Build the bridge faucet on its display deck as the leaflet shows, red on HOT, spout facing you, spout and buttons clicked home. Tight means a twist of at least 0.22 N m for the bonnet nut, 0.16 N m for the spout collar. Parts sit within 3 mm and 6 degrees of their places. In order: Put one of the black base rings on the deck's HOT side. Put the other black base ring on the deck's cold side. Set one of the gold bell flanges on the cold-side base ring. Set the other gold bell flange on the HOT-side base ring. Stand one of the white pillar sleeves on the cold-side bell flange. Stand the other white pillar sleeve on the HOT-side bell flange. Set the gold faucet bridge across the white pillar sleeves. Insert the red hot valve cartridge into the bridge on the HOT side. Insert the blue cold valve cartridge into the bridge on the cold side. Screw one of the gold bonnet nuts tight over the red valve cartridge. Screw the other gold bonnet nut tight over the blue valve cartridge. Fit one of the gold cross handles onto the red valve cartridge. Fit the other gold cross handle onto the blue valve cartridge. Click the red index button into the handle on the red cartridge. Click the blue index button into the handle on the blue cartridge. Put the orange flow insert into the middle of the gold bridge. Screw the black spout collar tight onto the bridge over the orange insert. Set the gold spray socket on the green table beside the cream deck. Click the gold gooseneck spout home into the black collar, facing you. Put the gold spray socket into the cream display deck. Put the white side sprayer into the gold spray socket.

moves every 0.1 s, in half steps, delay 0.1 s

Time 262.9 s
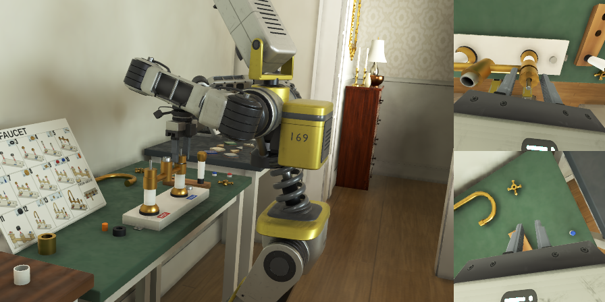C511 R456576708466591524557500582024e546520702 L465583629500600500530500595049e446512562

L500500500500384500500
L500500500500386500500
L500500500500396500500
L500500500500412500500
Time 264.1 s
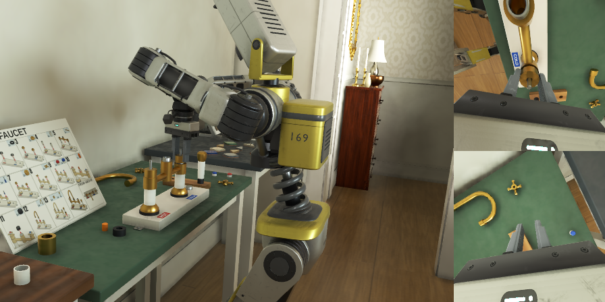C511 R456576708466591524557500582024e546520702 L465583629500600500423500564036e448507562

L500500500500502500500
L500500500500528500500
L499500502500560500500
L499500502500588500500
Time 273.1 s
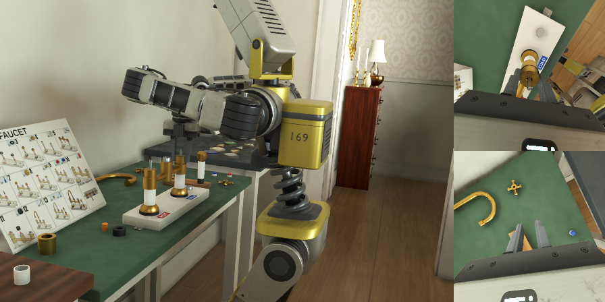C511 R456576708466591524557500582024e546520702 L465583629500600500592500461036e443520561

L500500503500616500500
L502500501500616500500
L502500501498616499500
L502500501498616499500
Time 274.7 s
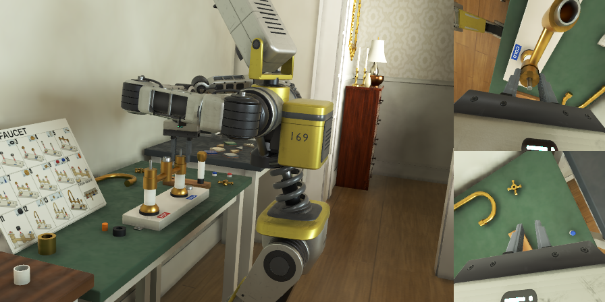C511 R456576708466591524557500582024e546520702 L465583629500600500401500517036e443526561

L500500500500500500513
hold
hold
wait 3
L500500500500488500500
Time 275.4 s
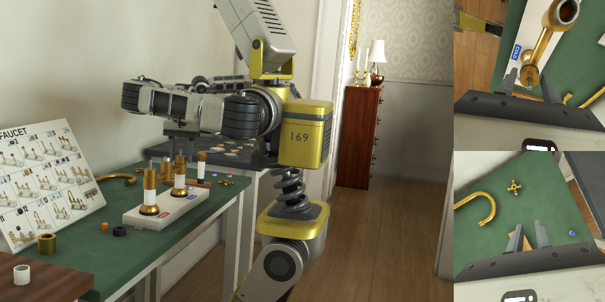C511 R456576708466591524557500582024e546520702 L465583629500600500401500517049e443526561

L500500500500458500500
L500500500500426500500e502488501
L500500500500404500500
L500500500500392500500
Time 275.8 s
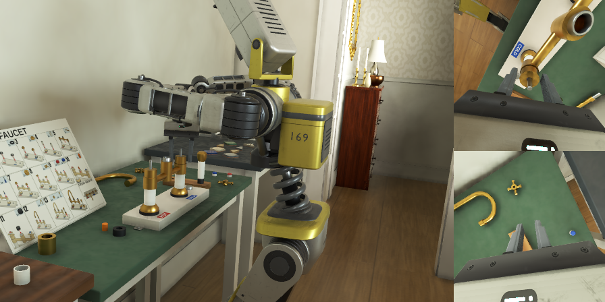C511 R456576708466591524557500582024e546520702 L465584629500600500402500478049e443524561

L500500500500388500500
L500500500500386500500
L500500500500386500500
L500500500500386500500
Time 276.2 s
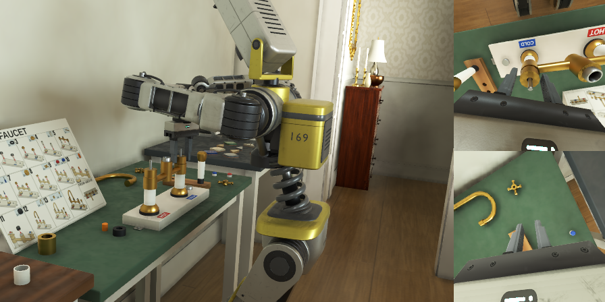C511 R456576708466591524557500582024e546520702 L465584629500600500451500413049e443523561

L500500500500386500500
L500500500500388500500
L500500500500388500500
L500500500500386500500
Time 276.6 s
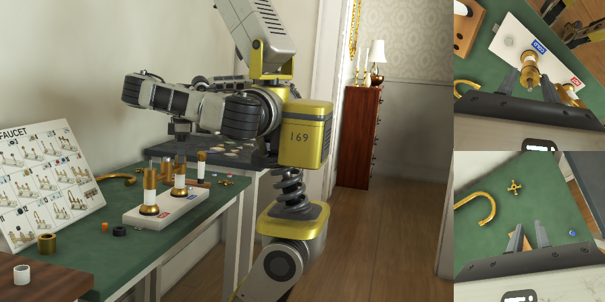C511 R456576708466591524557500582024e546520702 L465584629500600500532500405049e443522561

L500500500500386500500
L500500500500388500500
L500500500500388500500
L500498500500386500500
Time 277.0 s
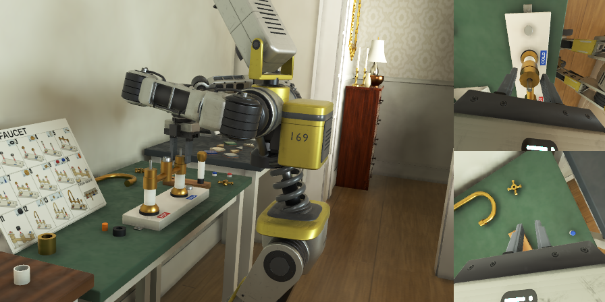C511 R456576708466591524557500582024e546520702 L465584629500600500592500461049e444520561

L500500500499386502500e506480505
L500500500499386502500
L502500501500386500500
L500500500500388500500
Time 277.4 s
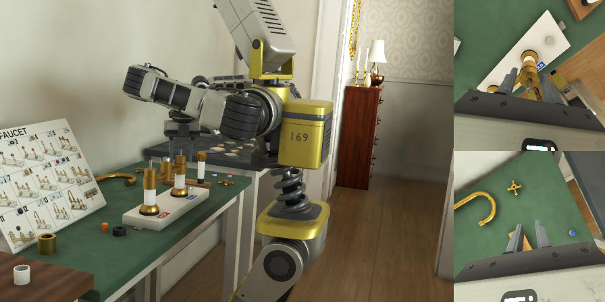C511 R456576708466591524557500582024e546520702 L465583629500600500590500544049e445516562

L500500500500388500500
L500500500500386500500
L500500500500386500500
L500500500499392502500
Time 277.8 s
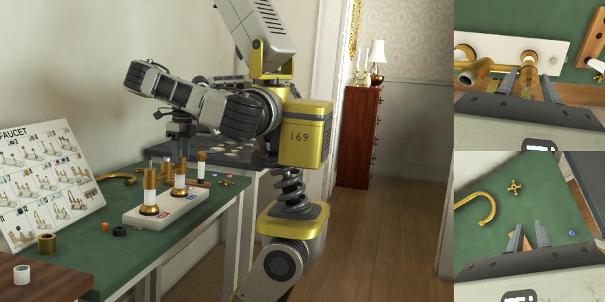C511 R456576708466591524557500582024e546520702 L466584629501600500527500596049e445513562

L500500500499406502500
L500500500500428500500
L500498500500462500500
L500500500
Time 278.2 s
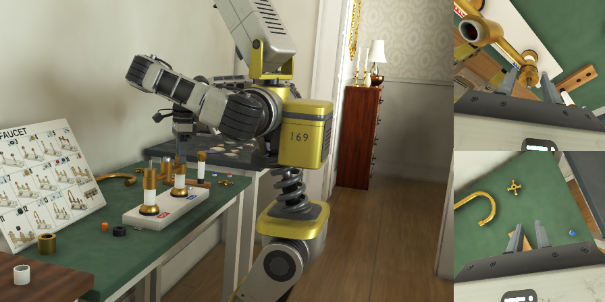C511 R456576708466591524557500582024e546520702 L465583629500600500466500594049e446511562

L500500500
hold
L500500500500500500460
L500500500500500500460
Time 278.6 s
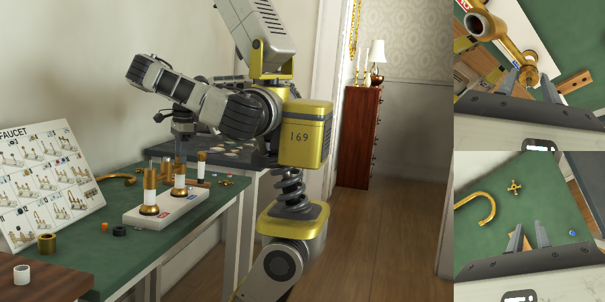C511 R456576708466591524557500582024e546520702 L465583629500600500465500594038e446511562

L500500500500500500463
hold
L499500502502512501500
L499500502502542501500
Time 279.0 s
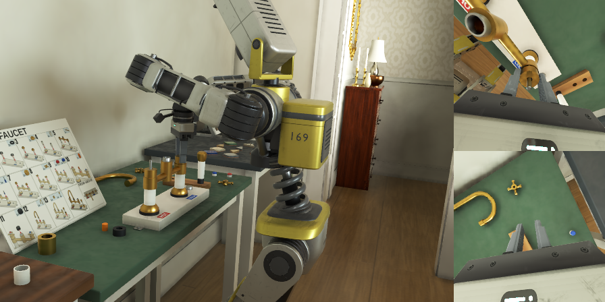C511 R456576708466591524557500582024e546520702 L466583629500600499468501595036e446511562

L500500500501572498500
L499500502501594498500
L499500502501604498500
L499500502501608498500
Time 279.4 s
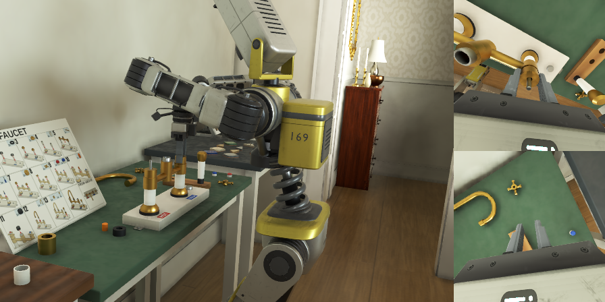C511 R456576708466591524557500582024e546520702 L466583629500600500531501595036e445514562

L499500502501610498500
L500500503501610498500
L500500503501610498500
L500500503501610498500
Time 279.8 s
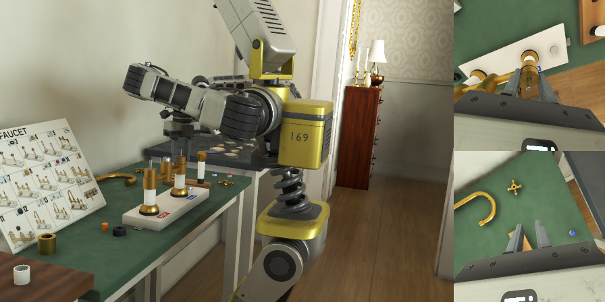C511 R456576708466591524557500582024e546520702 L465583629499600500591501542036e444517561

L500500503501610498500
L500500503500610497500
L500500503500610497500
L500500503500610497500
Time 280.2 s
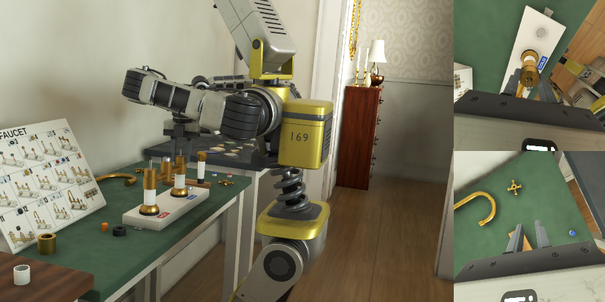C511 R456576708466591524557500582024e546520702 L465584629499600500593501463036e444520561

L502500501500610497500
L502500501500610497500
L502500501498602499500
L502500501498584499500
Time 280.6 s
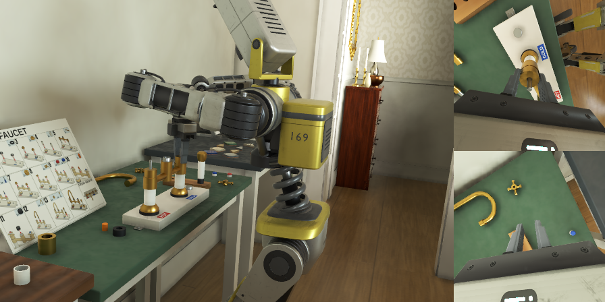C511 R456576708466591524557500582024e546520702 L465584629499600500538501408036e443522561

L502500501498568499500
L502500501498562499500
L502500501498562499500
L502500501498562499500
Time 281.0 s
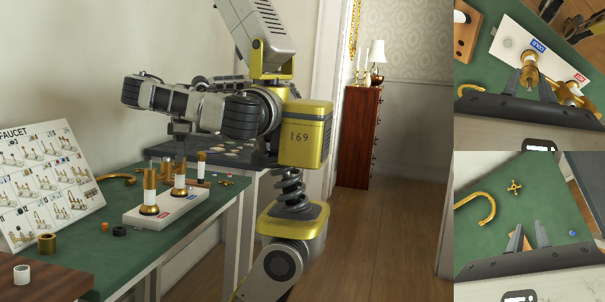C511 R456576708466591524557500582024e546520702 L465584629500600500492500400036e443523561

L502500501498554499500
L502500501500532500500
hold
hold
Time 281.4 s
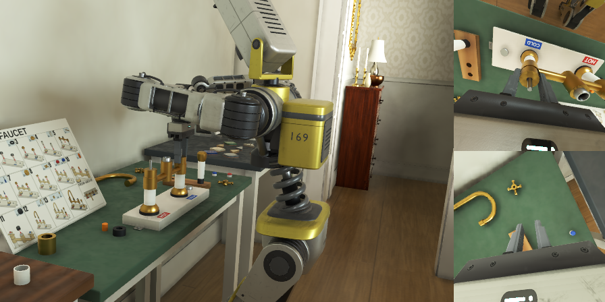C511 R456576708466591524557500582024e546520702 L465584629500600500470500405037e443524561

R489510504500500500540 L502500501500504500515
R475522508500500500540 L502498501
R453540516500500500540 L502484501
R434554524500500500512 L498464499
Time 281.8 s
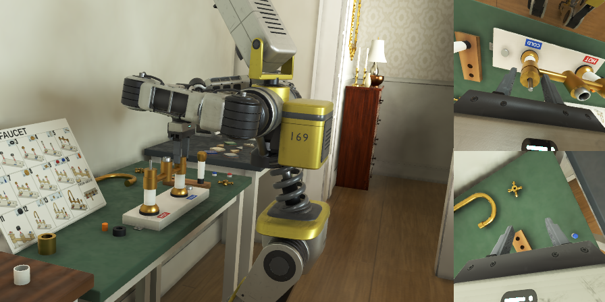C511 R451581710466591524558500582068e540519702 L466582629500600500468500405052e443523561

R422564527 L495434491500498500500
R415570529 L486412479500496500500
R412572529500500503500 L470422448500494500500e483456448
R412572529 L453446418498492499500e471468415
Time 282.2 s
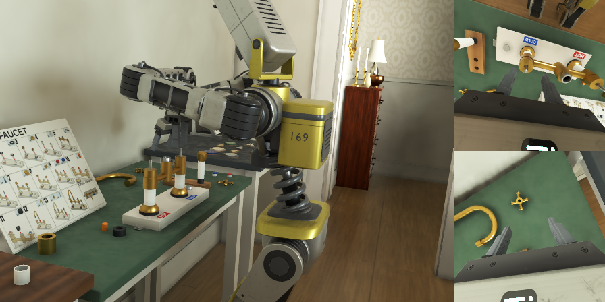C511 R433596717466591524558500582076e520523698 L462566624500600500471500404052e441515555

R416568528 L442478400498492499500
R426560525 L442502394500492500500
R451548517 L440516393500492500500
R475534508 L440518393498492499500
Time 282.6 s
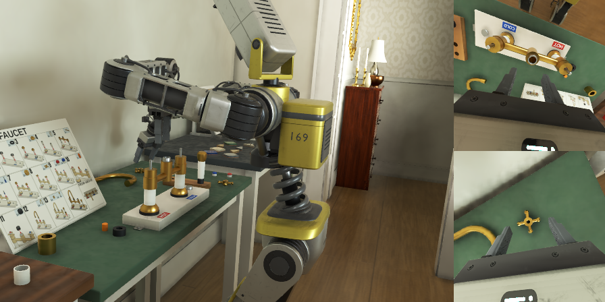C511 R418609722466591524557500582076e502535689 L449565602500600501477501403052e435515531

R492518504 L440516393498494499500
L440516393497494500500
L438518391497492500500e517512393
R499498502 L440516393500492500500
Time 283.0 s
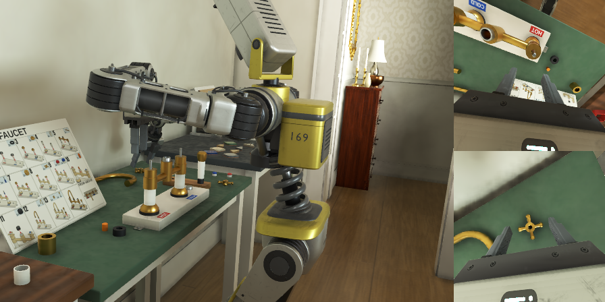C511 R417611722465591524557500582076e501537688 L436569578500600500482500402052e436519506

L440514393500494500500
L440516393499494502500
L440516393499492502500
L440516396498492499500
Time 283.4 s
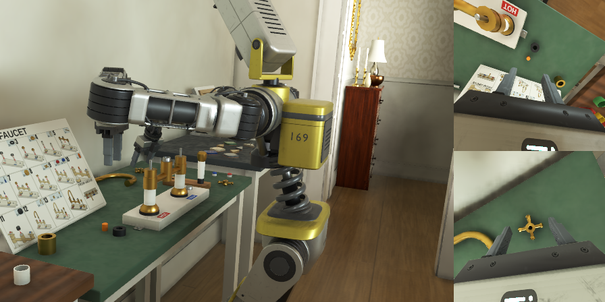C511 R417611722465591524557500582076e501537688 L423572555500600500487500401052e444523486

L442516400498494499500
L447516409499494502500
L465516436e525504469
L481518467500498500500e514502483
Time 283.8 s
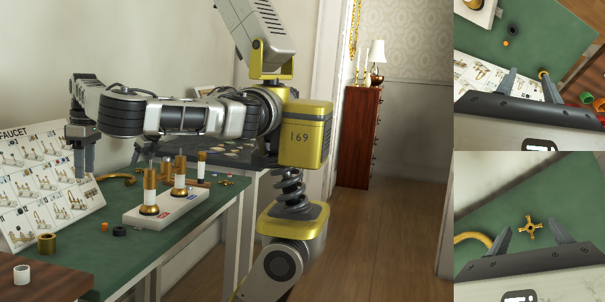C511 R417611722465591524557500582076e501537688 L413576536500600500491500400052e451526475

L492510488e505502494
L497504497
hold
hold
L502500501
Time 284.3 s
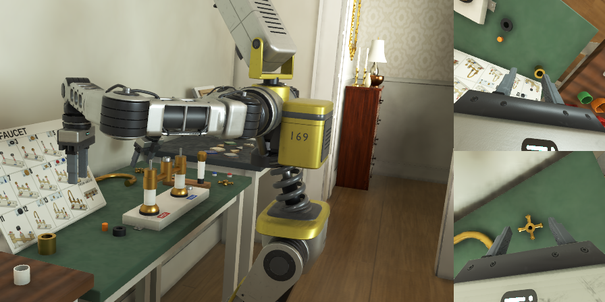C511 R417611722465591524557500582076e500537688 L411577534500600500491500400052e451526475

hold
R501508498
R503522497
R501530496
R500530500
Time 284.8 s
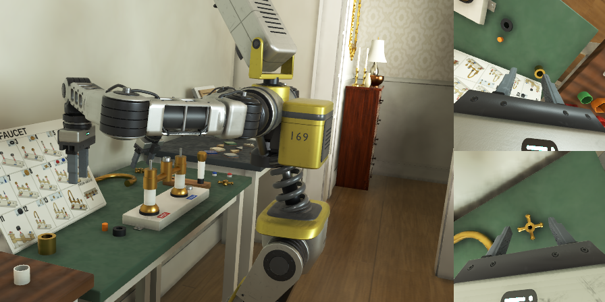C511 R417614722465591524557500582076e500539687 L411577534500600500491500400052e451526475

R500522500
R500510500
R500502500
hold
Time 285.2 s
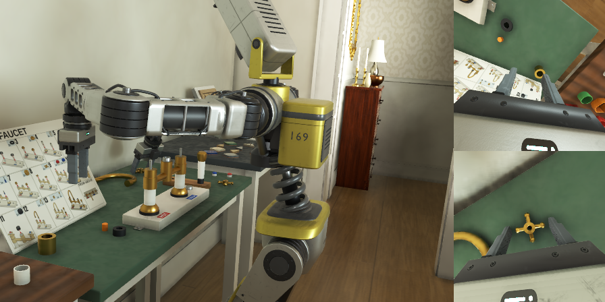C511 R417618722465591524558500582076e499541686 L411577535500600500491500400052e451526475

hold
R500500500500500500460
R500500500500500500460
R500500500500500500460
R500500500500500500490
R501494496500498500490
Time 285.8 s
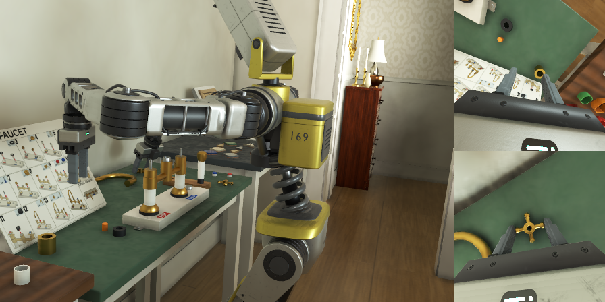C511 R417618722465591524557500582059e499541686 L411577535500600500491500400052e451526475

R503482490500496500490
R506466467500488500500
R515458427500474500500
R523454401500462500500e546442532 Le500502500
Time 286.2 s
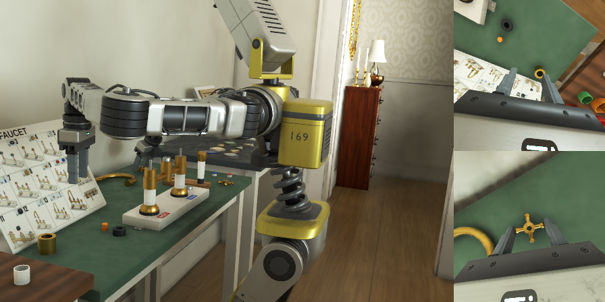C511 R418613716463590522552500586059e505534691 L411577535500600500491500400052e451526475

R526450388498458499500
R526450382498456499500
R527450380500456500500
R527448380500456500500
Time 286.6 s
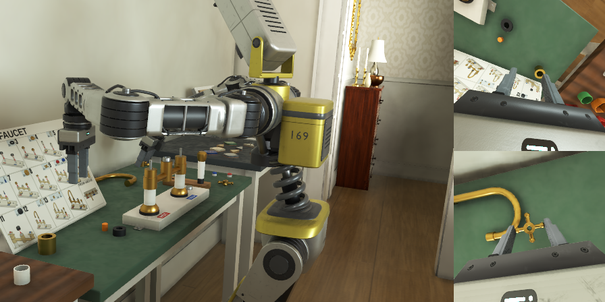C511 R423603692459590510523500597059e513524696 L411577535500600500491500400052e451527475

R527448380498456499500
R527450380498456499500e508472499
R528450382498456499500e499470494 Le502496501
R528448382500456500500e492474491
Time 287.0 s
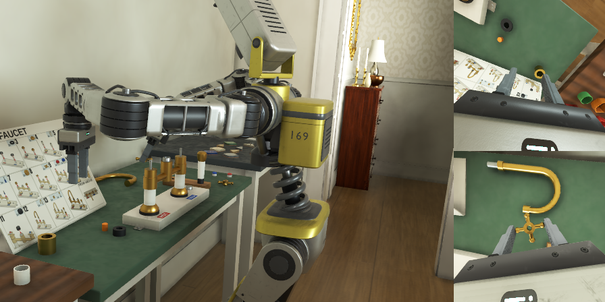C511 R429592666457590496490500600059e515518696 L411577534500600500491500400052e451527475

R528448382500456500500e484476487
R528450382498454499500e480474484
R528450382498456499500
R528448382500456500500
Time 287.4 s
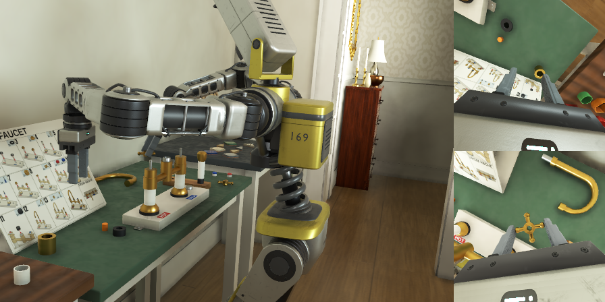C511 R436580641461591482458500591059e512513692 L411577534500600500491500400052e451526475

R530450383500456500500
R530450383498456499500
R530450383498456499500e456472459
R530448383500456500500e454470452
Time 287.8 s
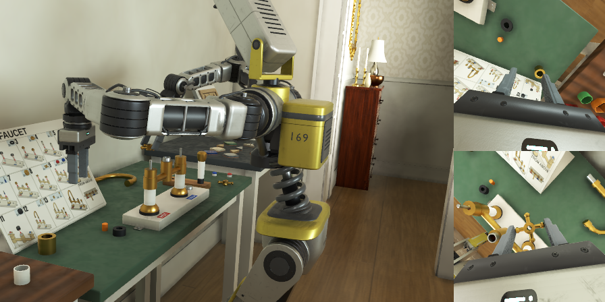C511 R442569615470591471431500572059e503507685 L411577535500600500491500400052e451526475

R530448386500458500500e453474447
R529462390498458499500e451484446
R529484397498456499500
R521508422497464500500
